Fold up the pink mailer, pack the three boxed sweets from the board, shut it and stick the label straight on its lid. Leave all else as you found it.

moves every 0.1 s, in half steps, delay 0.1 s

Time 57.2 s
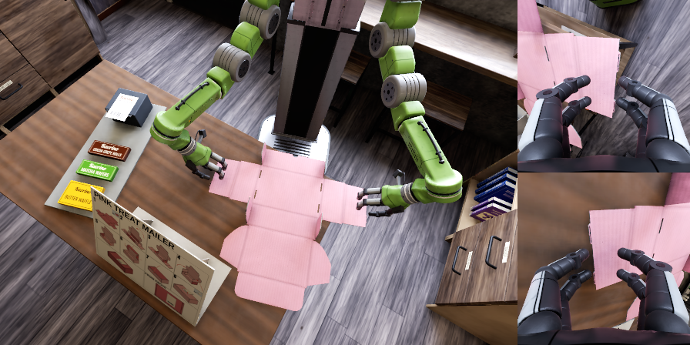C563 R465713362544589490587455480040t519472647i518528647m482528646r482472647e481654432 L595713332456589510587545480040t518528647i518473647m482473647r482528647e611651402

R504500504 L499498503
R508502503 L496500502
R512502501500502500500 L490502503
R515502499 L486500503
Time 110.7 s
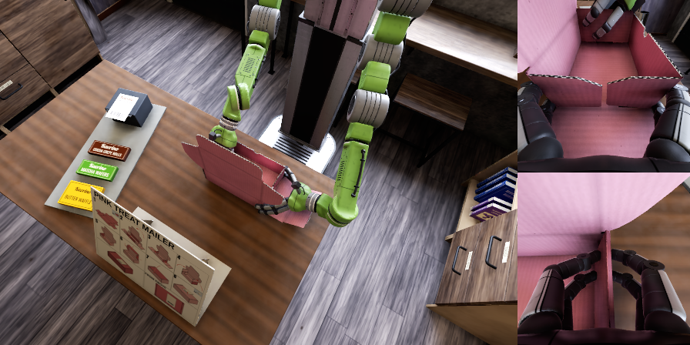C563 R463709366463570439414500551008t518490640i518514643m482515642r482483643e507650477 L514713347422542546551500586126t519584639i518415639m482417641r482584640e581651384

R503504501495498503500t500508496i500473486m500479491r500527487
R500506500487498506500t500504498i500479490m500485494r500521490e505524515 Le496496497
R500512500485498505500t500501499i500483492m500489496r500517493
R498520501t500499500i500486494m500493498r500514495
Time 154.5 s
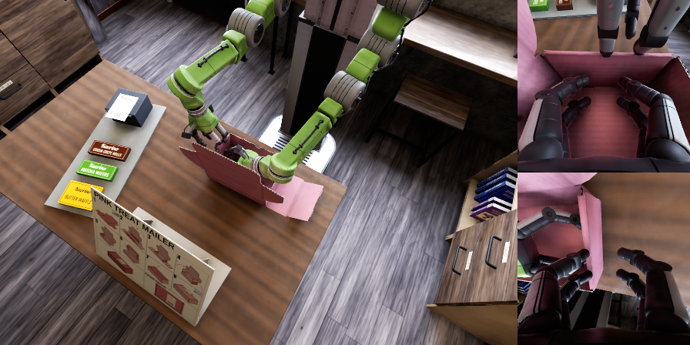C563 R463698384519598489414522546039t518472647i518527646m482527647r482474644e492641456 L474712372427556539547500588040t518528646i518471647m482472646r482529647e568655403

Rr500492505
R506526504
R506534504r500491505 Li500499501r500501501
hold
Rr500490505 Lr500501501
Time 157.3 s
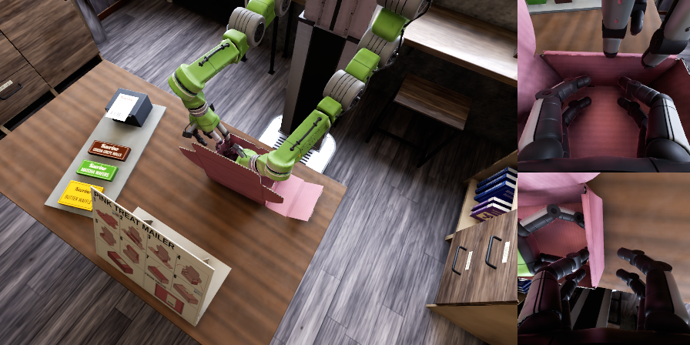C563 R464697384518598490414521546040t518472647i518527646m482527647r482463651e492640456 L473712372430560537546500589038t518528646i518473646m482473646r482530647e567654404

Li500498501r500500501
Lm500499501
Lt501501501
L503514505499502498500t501502501i500498501m500501500r500499500
hold
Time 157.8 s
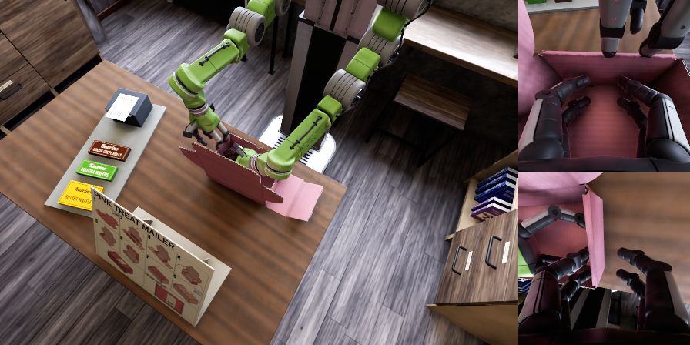C563 R464697384518598490414520546040t518472647i518527646m482527647r482472647e492640456 L473712372430561537546500589039t518527646i518472646m482472647r482529647e568654405

hold
R498502501 L501514506
Lr500498500
hold
Lt501503500i500497501
Lr500497500
R500502500
R498508501
R498512501 Lt500502501r500496500
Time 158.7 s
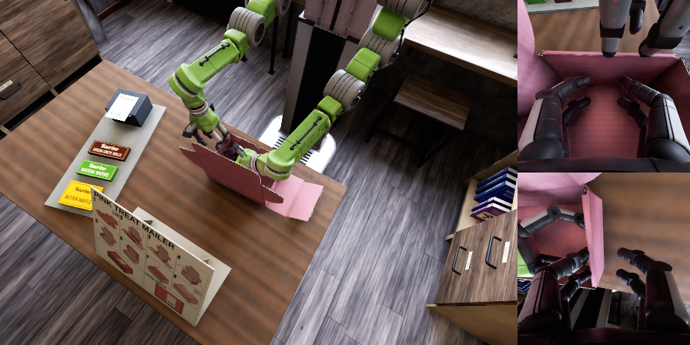C563 R464697383518598490414520546040t518472647i518527646m482527647r482472647e492640456 L473712372430561537547500588039t519528646i518472646m482472646r482530647e567654404

R498514501
R498514501
R499518503 Lr500496500
R499520503502500499500 Li500497501r500496500
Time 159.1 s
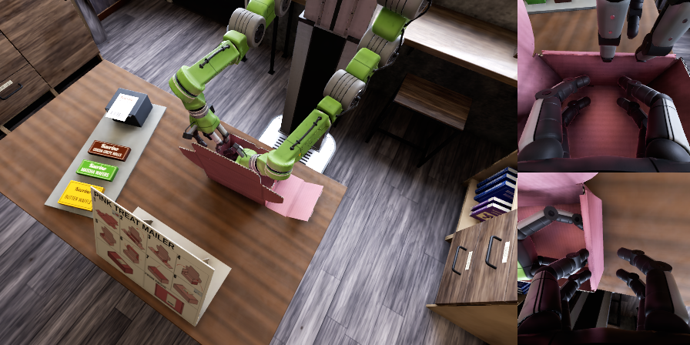C563 R464699383518598489414521546040t518471647i518527646m482527647r482471646e492641456 L473712372430561537547500588039t519528646i518472646m482472646r482529647e567654404

R497518504 Lt500503501r500496500
Rt500503499r500503500
Rt500505499r500505500 Li500497501r500495500
Li500501500m500501501
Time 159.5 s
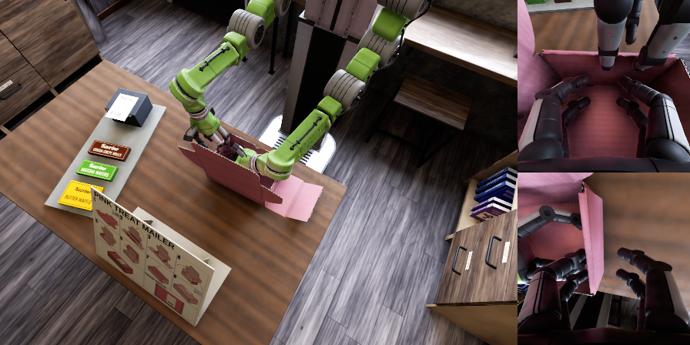C563 R464701383519598490414521546043t518469647i518527646m482527647r482468647e492642455 L473712373430561537547500588043t519529647i518470647m482472646r482528647e567654404

Rt500506499r500506499 Lt500501500
Rr500507499
R499502503t500506499r500507499 Li500502499
R503496501t500506499r500507499
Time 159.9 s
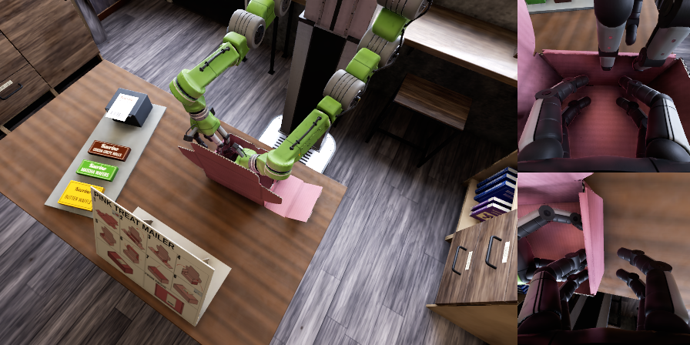C563 R464701383519598490414521546041t518470647i518527646m482527647r482469647e492642456 L473712373430561537547500588043t518529647i518471647m482472647r482528647e567654404

R506490499t500506499r500507499
R501478502r500506499 L503514505497500495500t500500499
R494474505t500504499 L503514505496500493500t500499500
R488484508t500501499r500502499 L501514506496502491500
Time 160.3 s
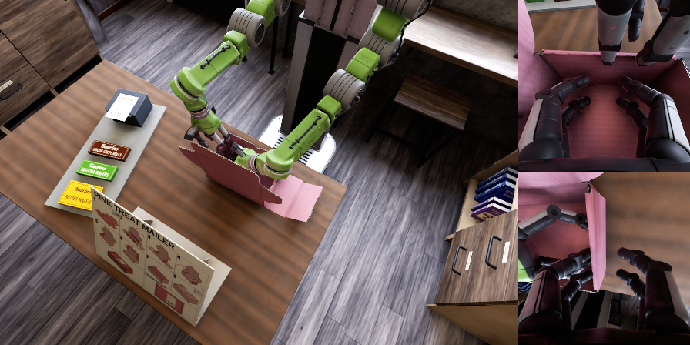C563 R465698383518598490414521546036t518475646i518527646m482527647r482475646e492641456 L473712373431562536547500588041t518529646i518472646m482472647r482528647e567654404

R488496508t500497500r500497500 L501514506496502493500m500501499r500496499
Rt500496501 Lm500501499
R496502502r500496501
R500508500
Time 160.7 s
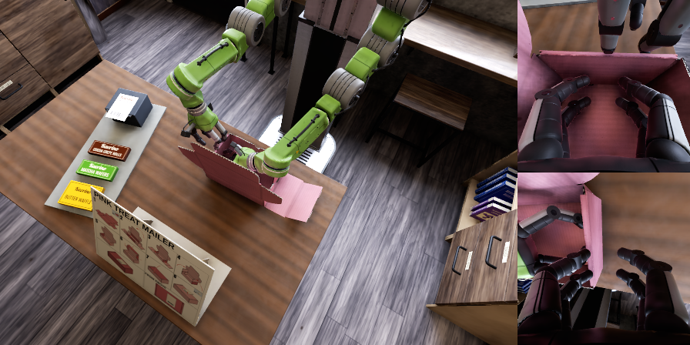C563 R463697384518598490414521546038t518473646i518527646m482527647r482474646e492640456 L473713373433565536547500588040t518528647i518472646m482472646r482527647e566653404

R500512500
R500514500 Li500500501
R501514502 Lr500498499
R501520502 Li500500501
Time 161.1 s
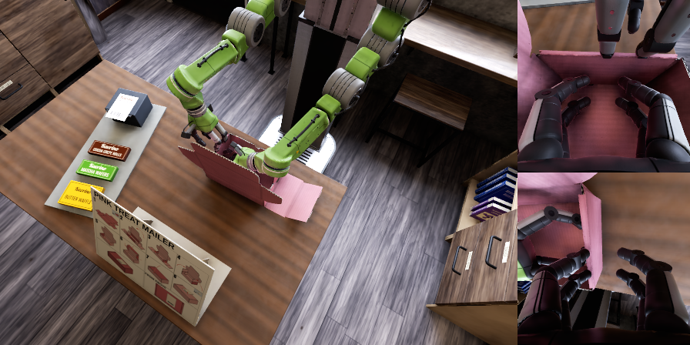C563 R463698384519598490414521546039t518472647i518527646m482527647r482472646e492640456 L473713373433565536547500588040t518528647i518472646m482472646r482527646e566653404

R501522502t500499500
Lr500499500
hold
R501520502r500501502 Lr500500501
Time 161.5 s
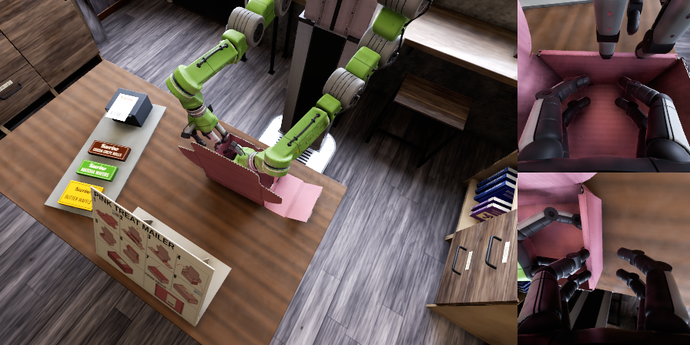C563 R463699384519598489414522546039t518472646i518527646m482527647r482471645e491641456 L473713373433565535547501588040t518527647i518472647m482472646r482526646e567653404

Lt501501500
Lm500501501r500501501
hold
R501522502r500501503 L500514504498500496500r500502501
R501530502 L500514504497500495500t500501501
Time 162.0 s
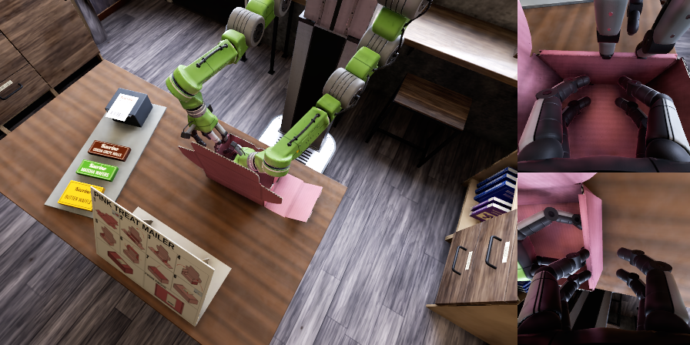C563 R463699384520597489414522545039t518472646i518527646m482527647r482471645e491641455 L473713373433565535547501588040t519528646i518472647m482472647r482526646e566653404

R501534502t500499501 L498514505497500490500r500502501
R499534503r500502503 L498514505496500488500i500500499r500503501
R499534503 L496514504497500490500t500502500
L496514504r500503501
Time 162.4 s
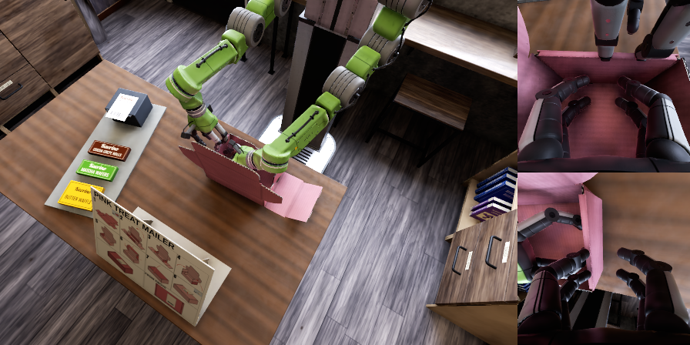C563 R463699384520597489414523545039t518472647i518528646m482527647r482471646e491641455 L474713373436569533547501588039t518527647i518472647m482472647r482526646e566653405

L496514504500500496500m500501499r500504501
Rr500502504 Lt501503501
L497514504
Rr500503504 Li500500501
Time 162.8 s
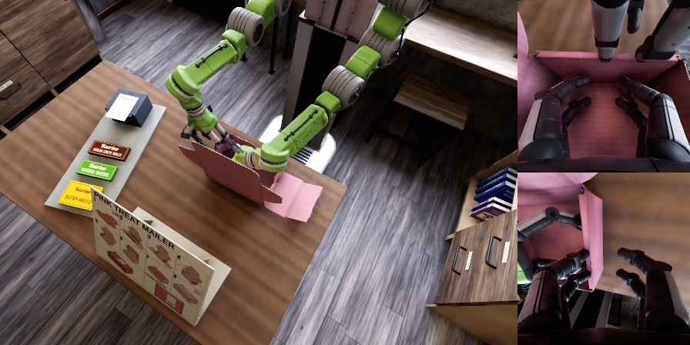C563 R463699384521597489414524545039t518472647i518528646m482527647r482471646e491641455 L473713373437570533547501588039t518527646i518472646m482473646r482526646e565652405

Lm500499500r500505501
Rt500499500
Lt501503501
Lr500506502
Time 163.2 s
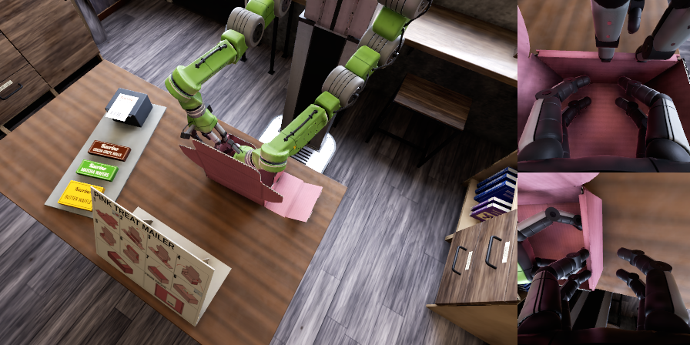C563 R463699384521597489414524545040t518472647i518528646m482527647r482471646e491641455 L473713373437570533547500588039t518528646i518472646m482473646r482527646e565652405

hold
Lt501503501m500498501
R501528502r500503503
R503512501 L503508501i500499501r500506502
R503494501e509506504 L508502498
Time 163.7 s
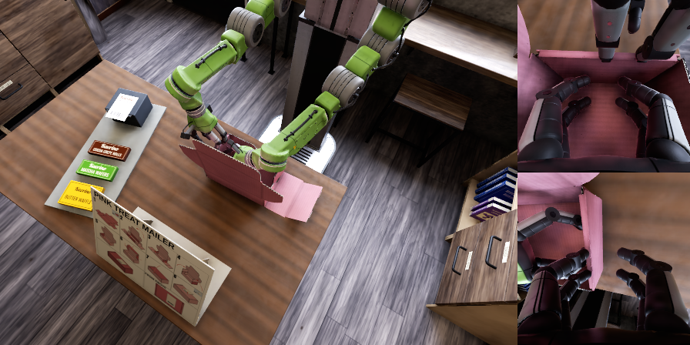C563 R463699384521597489414523545040t518472647i518527646m482527647r482472647e491641455 L473713373437570533547500588039t518528647i518473647m482473646r482527646e565652405

R503478501 L513496498i500499500r500506502
R504468500500502504500t500501500r500502500 L522486496495500494500i500500499
R507472501r500500498 L543458487478500469500t500499499r500504500
Rr500499498 L560430477461498445500t499498499m500501500r500499499
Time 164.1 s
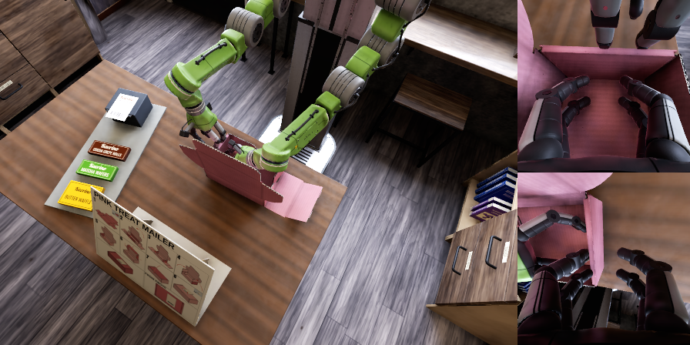C563 R463695383519598490414521547040t518472647i518528646m482527647r482474649e492640456 L476711371441574531547500588042t519530647i518472647m482471647r482532648e567652406

Rr500498498 L570420470453498432500r500496498
R499500503 L572426466453496428500r500496499
L577434461457492432500
R504500498496494502500r500499500 L584444458470482445500t500503500i500496500m500496500r500502500
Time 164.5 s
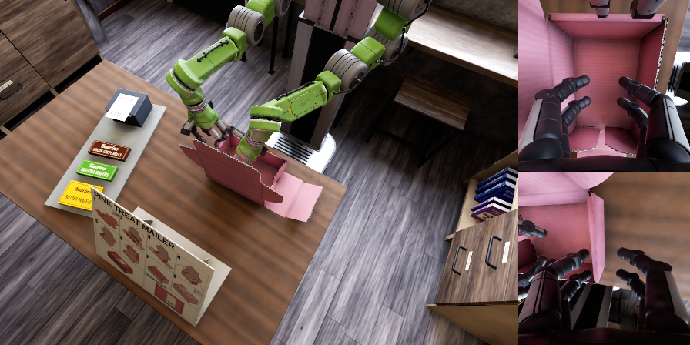C563 R464694384518598490414521547039t518472647i518528646m482527647r482473647e492639456 L492696364481598503546507588041t518529647i518472646m482472647r482529647e565641410

R521492487485472501500e504502503 L593456453502462477500t500509500i500491500m500490500r500509500e513480485
R538484479471448501500e504498504 L602466449526442507500t500514500i500486500m500485500r500514500e541502470
R547484474464436500500e506496508 L607476446538432523500t500516500i500483500m500483500r500517500e556514465
R546484472462434501500e506496508 L606484444541430529500t500514500i500485500m500485500r500515500e559512466
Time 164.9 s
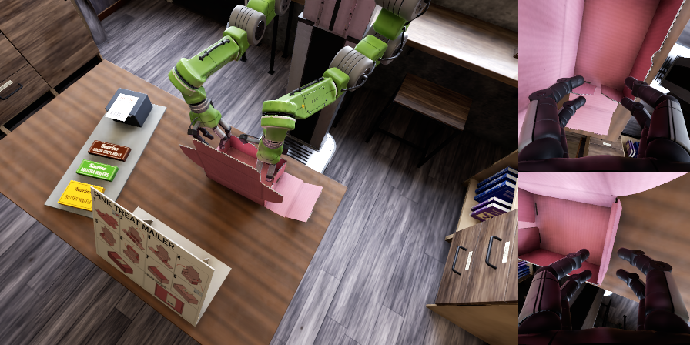C563 R468692380522596482405525520039t518472647i518528646m482527647r482472647e493639457 L511688355491600504518498598063t518540647i518461647m482461647r482539647e568637408

R544488471462434499500e503496505 L605492443541430529500e560510468
R542492472462434499500e501496502 L603498442540430527500m500495499e558508469
R542496472463436498500 L597504440540430527500e555504468
R544498471464436500500 L596510436541430529500e552500465
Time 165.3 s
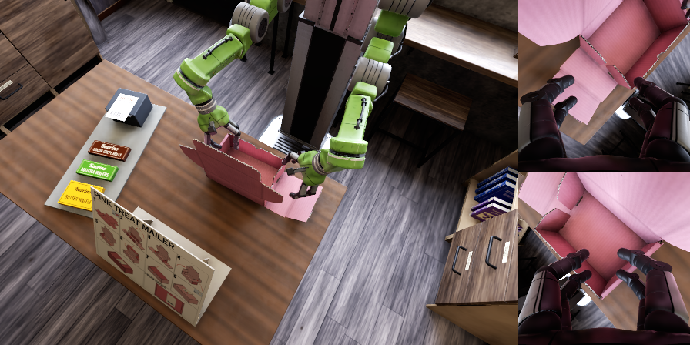C563 R478690374534589470408524468039t518472647i518528646m482527647r482472647e495638459 L532686343464591521473468591086t518551647i518449647m482449647r482551647e581639402

R543502470462434501500e497512490 L591516432539430529500e552502461
R543504470462434499500 L577528430538430528500
R543506470463434498500 L546554439538430528500
R538514472466440499500 L516572452535436525500
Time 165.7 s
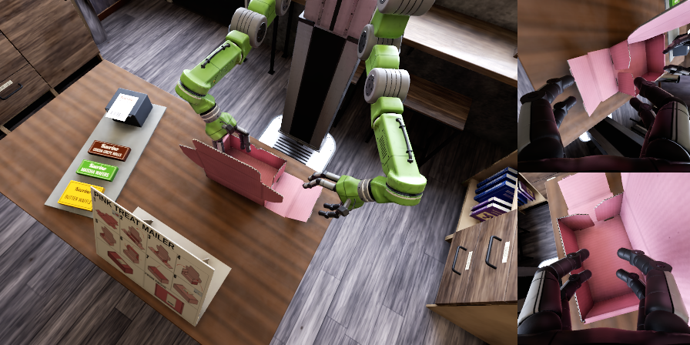C563 R487690367549581468434510425039t518472647i518528646m482527647r482472647e494641456 L549690329435573520445436554086t518551647i518449647m482448646r482551647e592640395

R521532483478464500500 L501552475521462514500
R506552495 L497520495504486504500
R498560501
R496562502 L498498505
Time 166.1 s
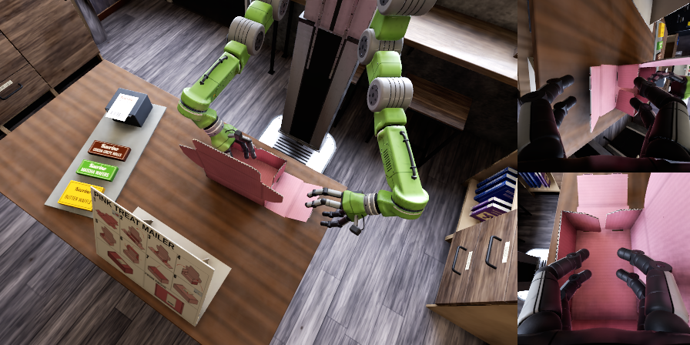C563 R492698363557577470453500412039t518472647i518528646m482527647r482472647e492644451 L549699323424564512442425532086t518551647i518449647m482448646r482551647e595644392

R497564499 L499498503499500498500
R499560498
R500544500
R499526503
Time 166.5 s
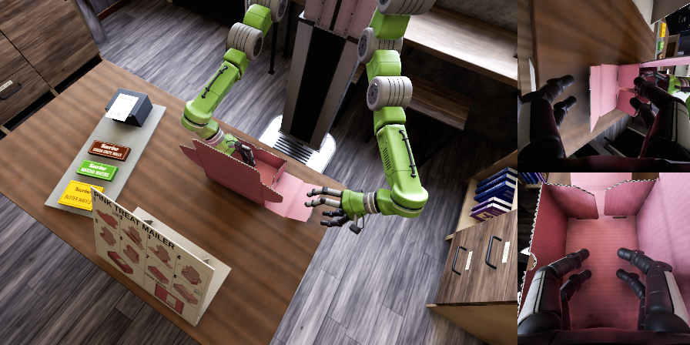C563 R491711363557577470453500412039t518472647i518528646m482527647r482472647e491649450 L549699324425565512441426532086t518551647i518449647m482448646r482551647e595644392

R499518503
R499516503
R500518504
Rm500502500
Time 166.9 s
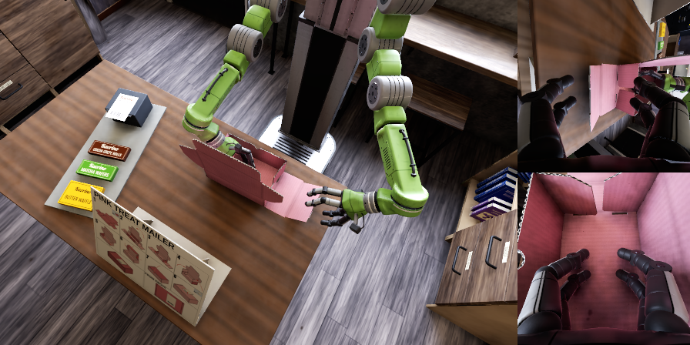C563 R491713362556576469452499412039t518472647i518528646m482527646r482471646e491650449 L549699324425565512441426532086t518551647i518449647m482448646r482551647e595644393

hold
Rr500502501
Rm500503501
Rr500503501
Rm500504501 L496500502
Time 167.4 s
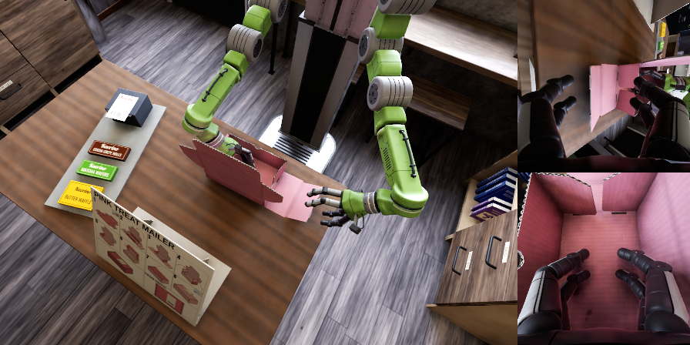C563 R491713362556577469452500412039t518472647i518528646m482526646r482470646e491650449 L549699324425565512441426532086t518551647i518449647m482448646r482551647e595644392

Rr500504501 L496500500
Rm500505501
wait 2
R499516507r500505502 L496498502
R494516510m500505502 L487498502500502500500 B500500503
